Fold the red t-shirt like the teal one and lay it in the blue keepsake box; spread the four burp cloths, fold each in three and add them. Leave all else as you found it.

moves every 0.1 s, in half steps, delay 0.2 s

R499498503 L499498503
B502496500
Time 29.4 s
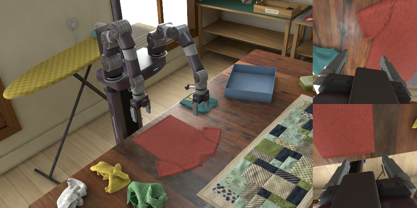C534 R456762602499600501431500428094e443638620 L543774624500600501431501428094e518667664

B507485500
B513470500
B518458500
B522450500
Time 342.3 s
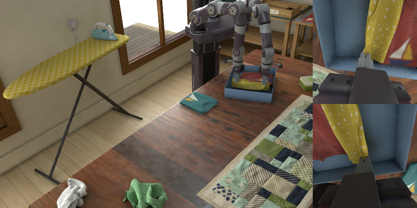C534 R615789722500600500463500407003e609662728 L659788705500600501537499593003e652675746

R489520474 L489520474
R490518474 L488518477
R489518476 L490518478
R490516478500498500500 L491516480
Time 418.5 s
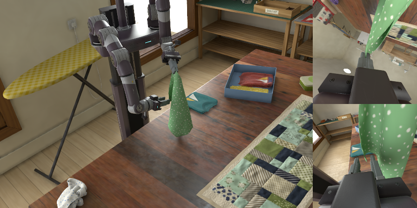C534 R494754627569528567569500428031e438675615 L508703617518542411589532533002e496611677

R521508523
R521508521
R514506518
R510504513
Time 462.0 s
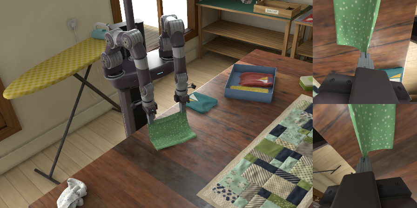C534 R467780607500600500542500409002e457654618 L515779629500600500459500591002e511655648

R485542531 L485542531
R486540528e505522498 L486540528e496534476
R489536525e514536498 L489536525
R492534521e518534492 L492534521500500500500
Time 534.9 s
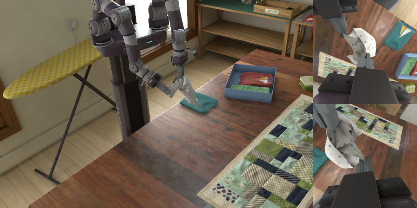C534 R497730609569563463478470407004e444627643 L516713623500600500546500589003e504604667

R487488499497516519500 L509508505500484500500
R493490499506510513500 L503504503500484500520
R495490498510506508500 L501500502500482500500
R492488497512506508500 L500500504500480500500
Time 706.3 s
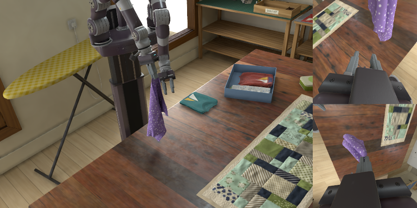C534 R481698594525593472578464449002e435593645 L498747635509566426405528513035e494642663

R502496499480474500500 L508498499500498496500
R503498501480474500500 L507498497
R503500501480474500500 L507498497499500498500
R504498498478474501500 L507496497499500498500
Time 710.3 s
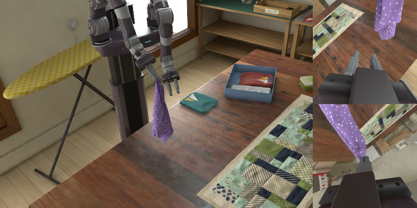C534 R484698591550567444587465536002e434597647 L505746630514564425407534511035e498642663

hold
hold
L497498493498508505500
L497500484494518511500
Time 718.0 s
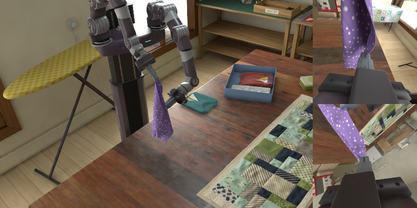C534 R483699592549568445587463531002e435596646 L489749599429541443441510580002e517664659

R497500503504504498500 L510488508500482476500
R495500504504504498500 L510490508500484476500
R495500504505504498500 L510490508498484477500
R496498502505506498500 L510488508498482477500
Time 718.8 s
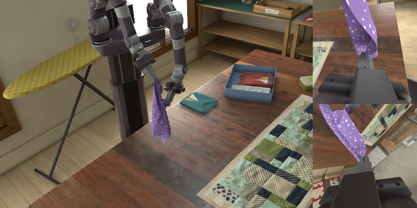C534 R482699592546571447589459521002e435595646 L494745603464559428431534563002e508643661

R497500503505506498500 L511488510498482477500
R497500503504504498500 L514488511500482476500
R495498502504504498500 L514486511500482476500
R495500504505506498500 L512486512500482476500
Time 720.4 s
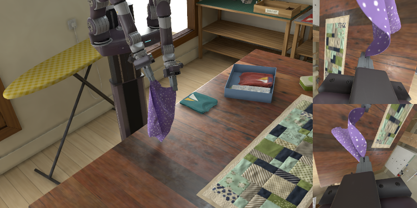C534 R477703596532587464586457473002e434593646 L507729616510584447443549566002e496614669

R488506512520524504500 L514474518522506499500
R488506512520524504500 L514476516522506499500
R488508512518524505500 L514476516522506499500e506484513
R487508515518524505500 L512474517520508500500e504486514
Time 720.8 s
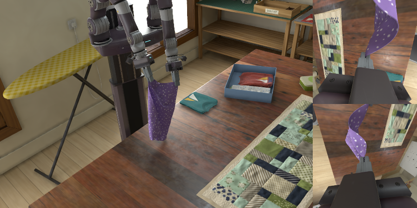C534 R475705599524593472581465453002e435593645 L510724619509591460447538576002e498608672

R488508516518524505500 L510474517520508500500e505486511
R489504516517524503500 L508474518519508503500
R489506514516524506500 L508480518519506503500
R488508516516526506500 L507480516519506503500
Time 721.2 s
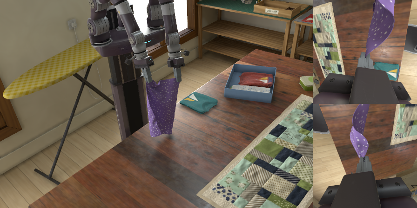C534 R473706601517596480574474438002e435594644 L512719622507596472451528582002e499606674

R488508516516526506500 L507478516519506503500
R489508516514524507500 L506480517517506503500
R490508517515524509500 L504480518517506503500
R489508520513526510500 L504480518517506503500
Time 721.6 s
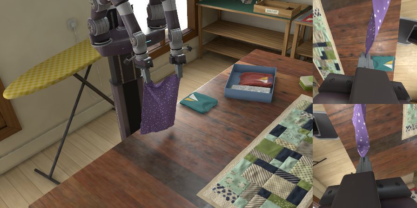C534 R470708604509599489560486421002e437596642 L514714626504599486454514588002e500603675

R488508518513526510500 L504480518517506503500
R490508517512524508500 L503482516515506504500
R494504511507514506500 L500488511
R496500506
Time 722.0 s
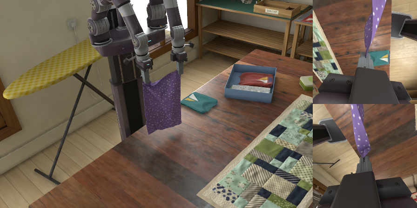C534 R468710607502600497547496412002e438597641 L515711629501600496458504590002e501602675

hold
hold
hold
hold
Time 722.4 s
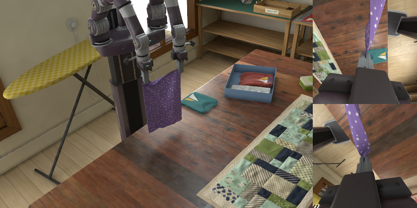C534 R468711608499600500541500409002e439598641 L515709630500600500459500591002e501601675

hold
hold
hold
hold
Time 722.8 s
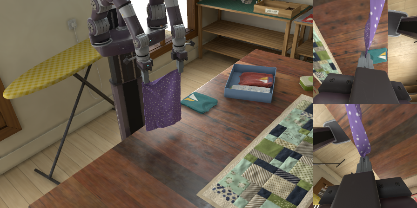C534 R468711608499600500541500409002e439598641 L515709630500600500459500591002e501601675

hold
hold
hold
hold
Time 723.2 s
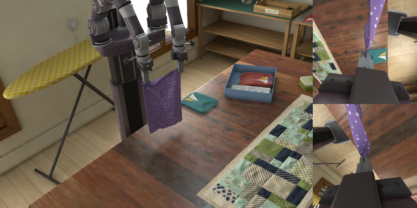C534 R468711608500600500541500409002e439598641 L515709630500600500459500591002e501601675

hold
hold
hold
hold
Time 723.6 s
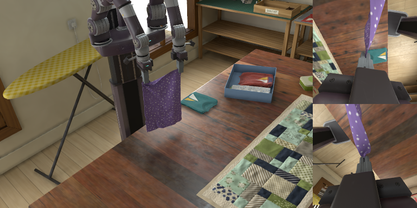C534 R468711608500600500541500409002e439598641 L515709630500600500459500591002e501601675

hold
hold
hold
hold
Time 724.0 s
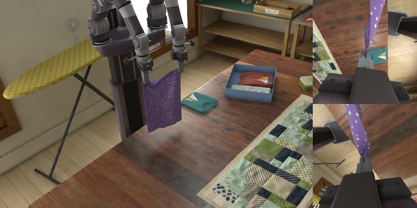C534 R468711608500600500541500409002e439598641 L515709630500600500459500591002e501601675

hold
hold
hold
hold
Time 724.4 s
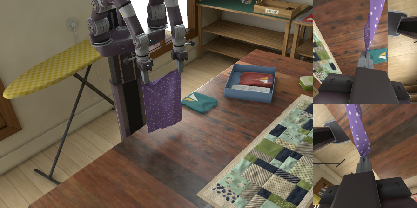C534 R468711608500600500541500409002e439598641 L515709630500600500459500591002e501601675

hold
hold
R498502501503502492500 L501500502502500499500
R496504502508502483500 L501502502
R496504500508500479500 L501504502501500497500
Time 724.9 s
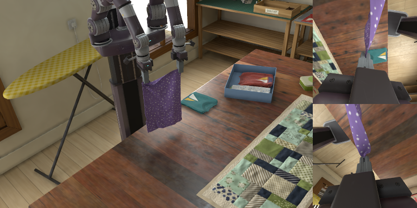C534 R468711608501600501541500409002e438598641 L515710630500600500459500591002e501601675

R496504500508500479500 L500504504
R496504500509500481500 L500504504
R496504502509500481500 L502504504501500497500
R496502502509500481500 L503504503
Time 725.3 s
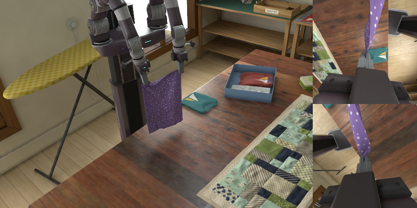C534 R467712608516598507541500409002e434599637 L516711630501600500459500591002e501602674

R496502502509500481500 L502504504
R496502500507500481500 L502504504
R496502500507500481500 L502504504501500497500
R496502502
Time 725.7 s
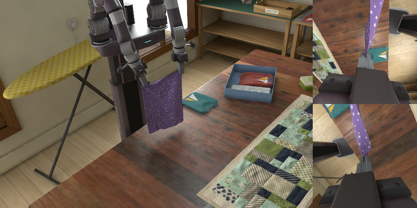C534 R467713608529595513541500409002e430601634 L516712630502600501459500591002e501603674

R499500503502500495500
hold
hold
hold
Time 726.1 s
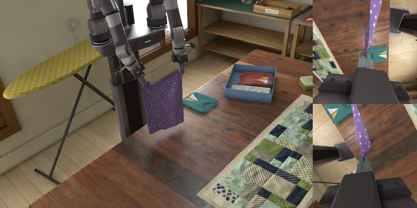C534 R466714608535593515541500409002e428602633 L516712630504600501459500591002e501603673

hold
hold
hold
hold
R500500500 L501500502
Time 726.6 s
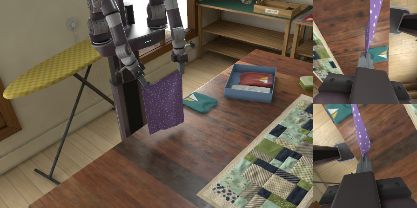C534 R466714608535593515541500409002e428602633 L517712630503600501459500591002e501603673

R503514492 L504514494
R506530484 L509530485
R509538476 L512536477
R511536471 L514536472
R511532471 L514534472
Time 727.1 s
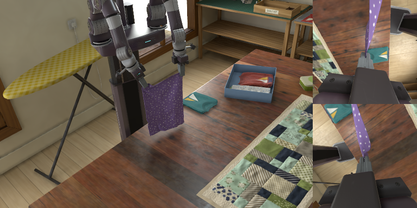C534 R467718605534593516541500409002e430607629 L518717628503600502459500591002e503608669

R512532468498500501500 L514534472
R513532466 L516532467
R515530465 L517530464
R516530462 L517532464
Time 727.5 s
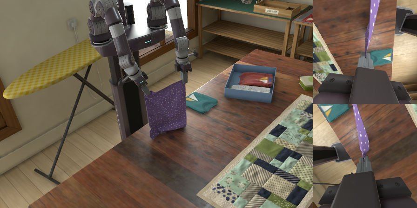C534 R470726598534593516541500409002e432615623 L521724621503600502459500591002e505617664

R516530462 L517530464
R515528465 L516528467
R514526467 L515528469
R513526470 L514528472
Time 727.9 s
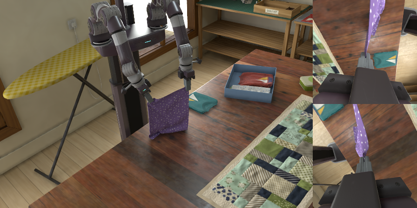C534 R474733590534593516541500409002e434625619 L525731613503600502459500591002e507626659

R514526472 L514526472
R512526473 L514526472
R512524473 L512526473
R513526470 L512526473
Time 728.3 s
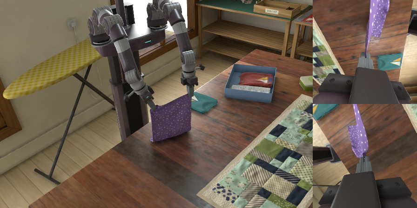C534 R477738583534593516541500409002e436634615 L528737606503600502459500591002e509636655

R512526473 L512526473
R512526473 L512526473
R512526473 L513526475
R511524475 L511526475
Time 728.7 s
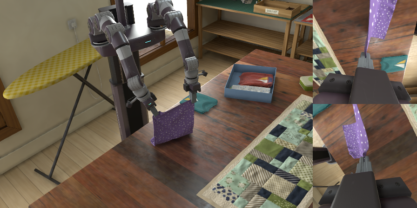C534 R479744578534593516541500409002e436641613 L530742601503600502459500591002e510645653

R510522478 L510524478
R507514486 L506516489
hold
hold
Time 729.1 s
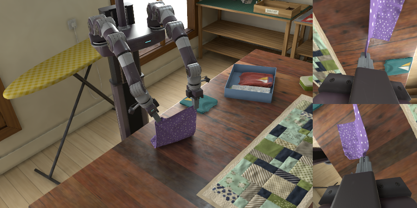C534 R482750571534593516541500409002e437654612 L533749594503600502459500591002e511660652

hold
hold
hold
hold
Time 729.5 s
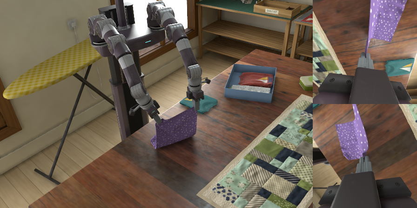C534 R482750571534593515541500409002e437654612 L533749594504600501459500591002e511660652

Le502502499
R499498503
hold
hold
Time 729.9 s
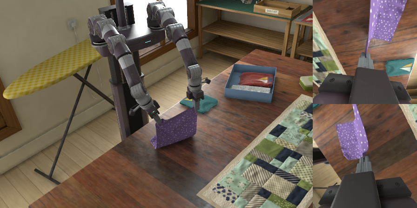C534 R482750571534593515541500409002e437654612 L533749594503600501459500591002e511659651

hold
hold
hold
R495482513 L495480513
R491466524 L490464522
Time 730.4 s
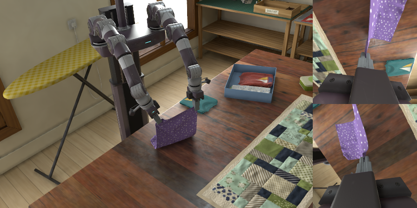C534 R482750571534593515541500409002e437654612 L533749594503600501459500591002e511659651

R488456532 L487456530
R484458533e500472504 L487458534e500430500
R485460531 L488458532
R485460531e498444505 L487460530e500470500
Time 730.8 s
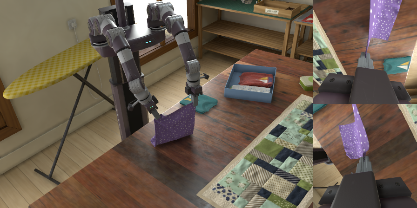C534 R480743576534593515541500409002e436643614 L531742599504600501459501591002e511644652

R486464533 L486464533
R488462532 L486462533
R487462534 L485462535
R486462537 L485462535
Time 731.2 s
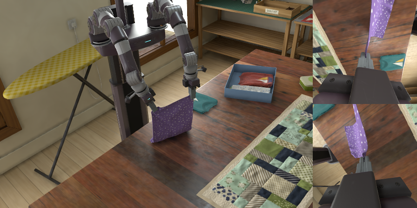C534 R477735581534593515541499409002e435631616 L529734605504600501459501591002e509632655

R484462538 L485460535
R484462538 L484462538
R484464538 L484462538
R483464540 L484462538
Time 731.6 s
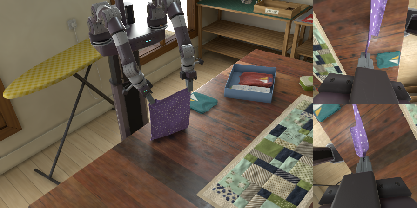C534 R474728589534593514541499409002e433620620 L525726612504600501459501591002e507622660

R482466539 L484466538
R482470539 L482470539
R484474538 L483474536
R485478535 L485478535
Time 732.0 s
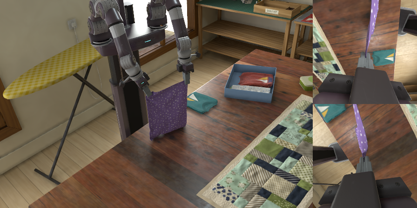C534 R471721596534593515541499409002e431611626 L522720620504600501459501591002e505612665

R484482533 L485482535
R485486535 L484484533
R487488534 L485486535
R485488535 L485486535
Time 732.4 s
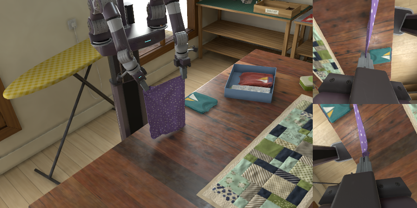C534 R468717603534593515541499409002e429606630 L519716626504600501459501591002e503606669

R486488533 L486488533
R485488535 L486490533
R486490533 L486490533
R486492533 L488490532
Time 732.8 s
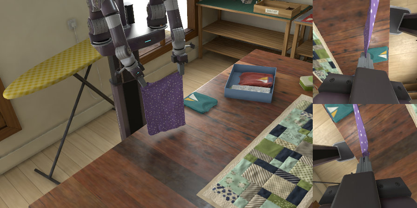C534 R465715610534593515541499409002e427602634 L516714633504600501459501591002e501602673

R487494530 L487492530
R488494527 L488494527
R489494525 L489494525
R490496522 L490496522
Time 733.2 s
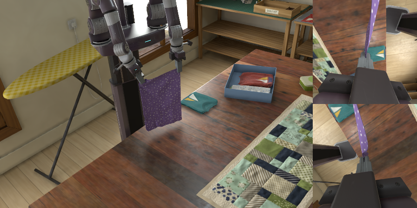C534 R462714615534593515541500409002e426600637 L513712638504600501459501591002e500599676

R491498519 L492498521
R493498519 L493498519
R494498516 L494498516
R495500513 L493498514
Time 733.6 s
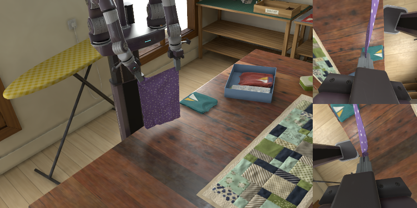C534 R460713620534593515541500409002e425598640 L512712643503600501459500591002e499597679

R495498509
R498498505
hold
hold
